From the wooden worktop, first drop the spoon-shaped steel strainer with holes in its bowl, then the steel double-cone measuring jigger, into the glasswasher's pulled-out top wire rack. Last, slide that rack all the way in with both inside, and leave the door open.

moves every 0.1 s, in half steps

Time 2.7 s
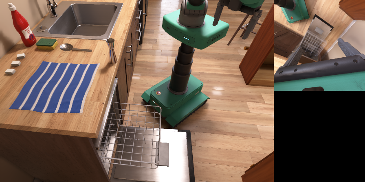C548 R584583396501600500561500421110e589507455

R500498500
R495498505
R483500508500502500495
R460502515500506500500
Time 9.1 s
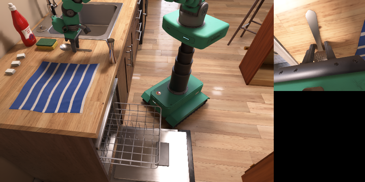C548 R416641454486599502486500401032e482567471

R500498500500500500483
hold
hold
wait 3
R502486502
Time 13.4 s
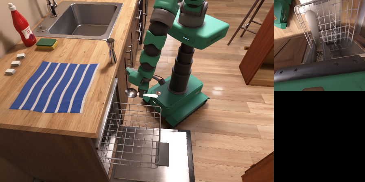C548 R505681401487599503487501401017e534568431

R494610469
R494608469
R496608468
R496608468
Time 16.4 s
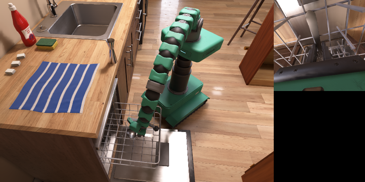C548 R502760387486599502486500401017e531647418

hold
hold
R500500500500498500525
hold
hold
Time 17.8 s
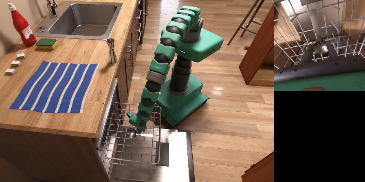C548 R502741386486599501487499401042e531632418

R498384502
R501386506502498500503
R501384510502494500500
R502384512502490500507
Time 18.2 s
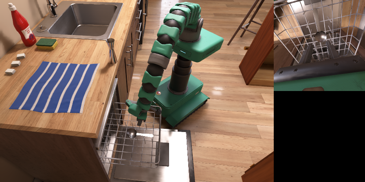C548 R502717388485599501490500400049e533610422

R501388520502488500500
R501384522500486500503
R503386524502484500500
R505388526502484500503
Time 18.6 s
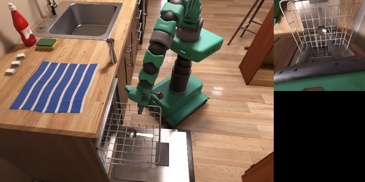C548 R503696392485599499500499400052e535589430

R503388522502486500500
R501386524502486500503
R501386522502484500500
R503388526502484500503
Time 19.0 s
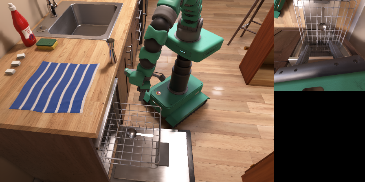C548 R503670398485599498513500401061e538571439

R503386524502484500500
R503388524502484500504
R503388524502484500500
R505388524502484500503
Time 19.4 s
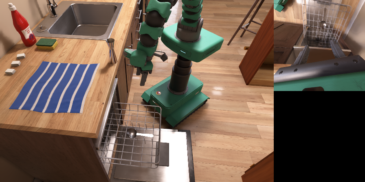C548 R504647403485599496524500403068e541555449

R505386524502486500500e510438549
R503384522500486502503
R499388524500484500500
R495390527500482500504
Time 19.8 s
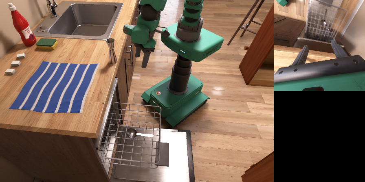C548 R504623408485599494535499406075e544542460

R486394532502480500500
R472398536502480502500
R447416543502478502500
R430436549502476500503
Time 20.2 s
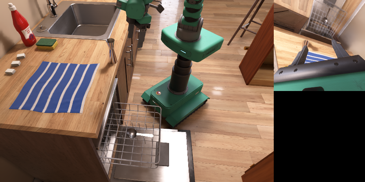C548 R496604416485599492550500413078e543534469

R412466550500476500500
R403490549500478502500
R407508542500482502500
R421516532500486500500
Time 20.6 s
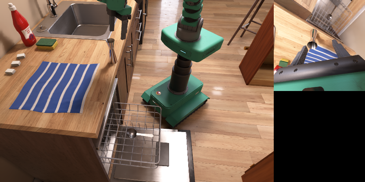C548 R477603426487599489562500422078e530536474

R444512523500492502500
R466508514500496502500
R487504508
hold
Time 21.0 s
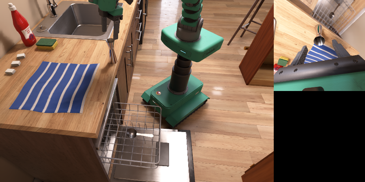C548 R470605428487598488565500424078e524539475

hold
hold
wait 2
R500504500500500500497
R500516498500500500492
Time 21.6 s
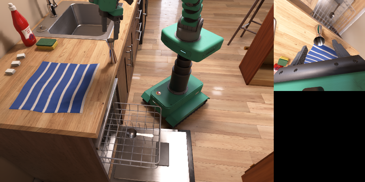C548 R471605428487598489565500424076e525539475

R498530496
R496542497500500500495
R494548497
R496546497500500500497
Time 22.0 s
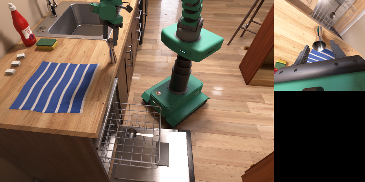C548 R470614427487599489565500424065e523542475

R496534497
R498520498
R500508500
hold
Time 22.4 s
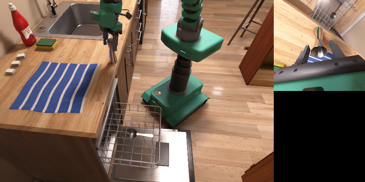C548 R469620427487599489565500424062e521545474

hold
R500496502500500500460
R500496502500500500460
R500496500500500500460
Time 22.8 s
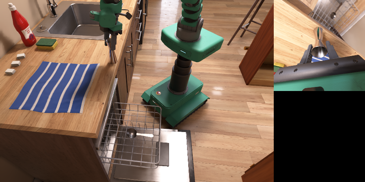C548 R469620427487599489565500424040e521545474

R500496500500500500490
R502496500500500500490
R502496502500500500490
hold
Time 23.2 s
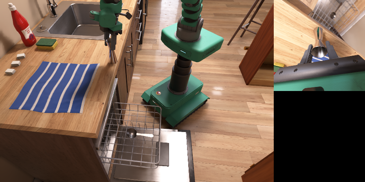C548 R469620427487599489565500424040e521545474

hold
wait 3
R500486500
R502470500
R512446500
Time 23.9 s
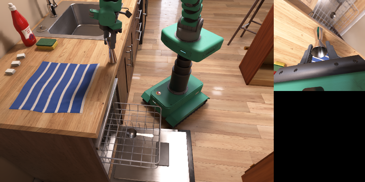C548 R469618427487599489565500424040e522544474

R526434497500502500500
R557454489500510502500
R589486483500516500500
R605510483500516500500
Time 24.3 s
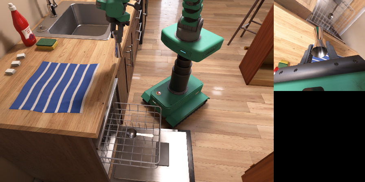C548 R480609424486599490560501420040e531537474

R600524481498516500500
R598546479500518498500
R589556483500520498500e545506488
R574574482500520498500
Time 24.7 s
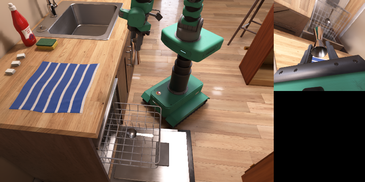C548 R501618420484598493548501412040e543535473

R556586481498520498500
R536600485498518498500
R519602488498518498500
R509606489500518500500
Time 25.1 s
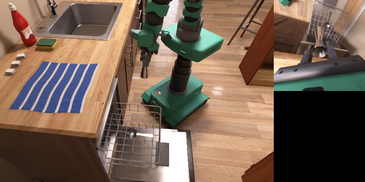C548 R509636417484598494537500407040e546543465

R504608487500518500500
R505606489498516500500
R503606490498516500500
R503606490498516500500
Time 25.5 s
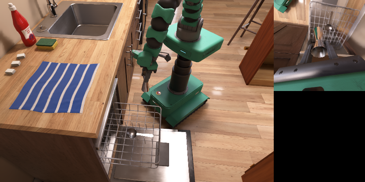C548 R510663414483599497523501403040e545556454

R503608490498516500500
R503608490498516500500
R503608490498514500500
R503608492498512500500
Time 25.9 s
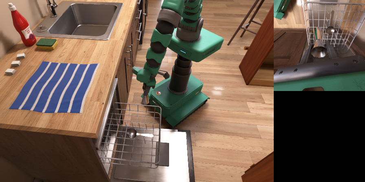C548 R511686412483599499511500401040e543573442

R503608494498510500500
R501608496498508500500
R502606498
R502598500
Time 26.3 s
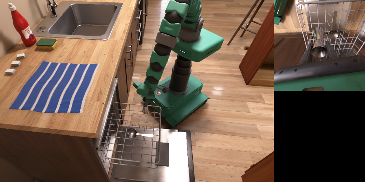C548 R511710411483599500504501400040e540592434

R500584498498500500500
R500560500
R500534498
R500512498
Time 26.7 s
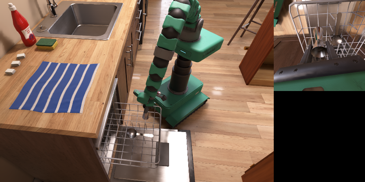C548 R511724411483599500504500400040e539604430

hold
hold
hold
R500506500
R500518500
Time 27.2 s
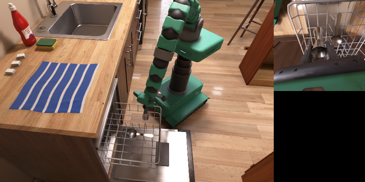C548 R511725411483599499504500400040e539605430

R500536502
R502546502
R502542502
R500530500
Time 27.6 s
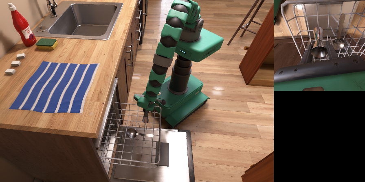C548 R511734411483599500504500400040e538613428

R500522502
R502516502500500500528
R500506502
R500500502
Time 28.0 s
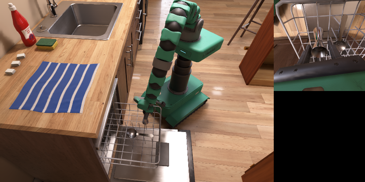C548 R511738411483599500504500400066e537617428

hold
hold
hold
R502488500
R504474499
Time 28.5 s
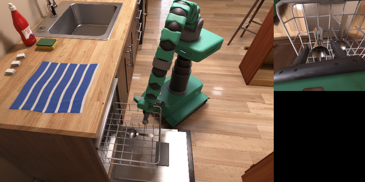C548 R511738411483599500504500400068e537617428

R508452501
R514438498500500502492
R532436482499500508500
R552448463500500516485
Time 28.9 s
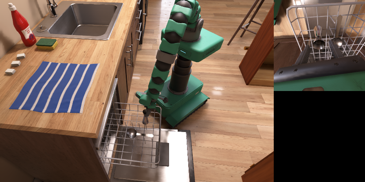C548 R515726410480598499504499400060e544606428

R569476453501500522500e623502468
R574500446499500526488e627528466
R577510438498500529500
R568504435498502531487
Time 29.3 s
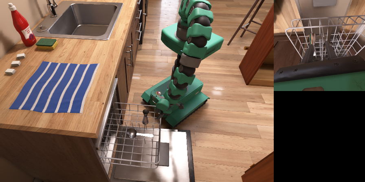C548 R530725398462593499505501400036e571610421

R571512439498502529500e592562494
R575522444497500527486e568568493
R557546456497500521500e533580488
R535570473498500512492e508584481
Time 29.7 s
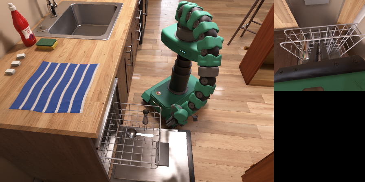C548 R544730386445583498504500400008e586625419

R509576491e485578480
R490564497
R478538505
R477514507
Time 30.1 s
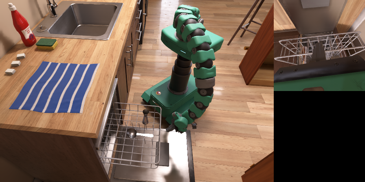C548 R544744384443582498504500400000e582638417

R486502504
hold
R500498502
hold
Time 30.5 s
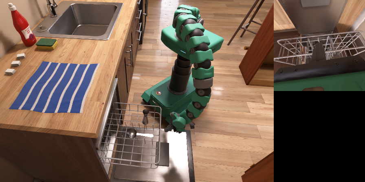C548 R542745385443582498504500400000e581638417

hold
R500498500
hold
R498500500
hold
R500498500
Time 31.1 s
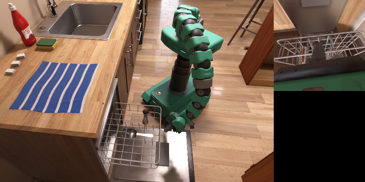C548 R541745385443582498504500400000e580639417

hold
hold
R492496501
R484496502
R474498503
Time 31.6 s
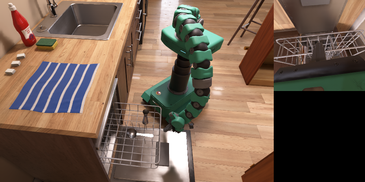C548 R540745385443582498504500400000e579638417

R468498504
R461496507501500504500
R453496508499500508500
R437498508499500510500
